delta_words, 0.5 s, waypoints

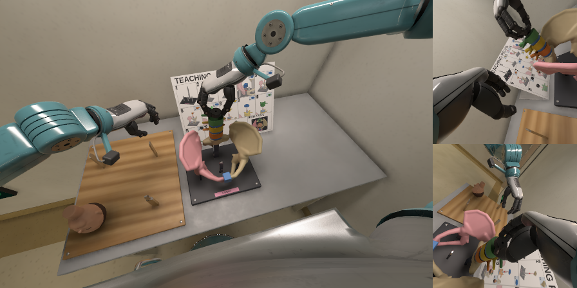R -1 313 334, -4 100 0, -100 -4 2, 24, tips 15 27 124, 24 67 125, 6 66 125. L -207 357 314, 2 95 32, -50 29 -82, 32, tips 15 -23 125, 23 -70 126, 7 -70 125. Base. Head -15 55. Camera 577, 0 82 57, 100 0 0

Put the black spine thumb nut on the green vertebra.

R down 1 near 1 cw 29 close 15t501513497i499493498m500494498 L right 0 tipaway 0 close 1t500500500i500500500m500499500 B499500500
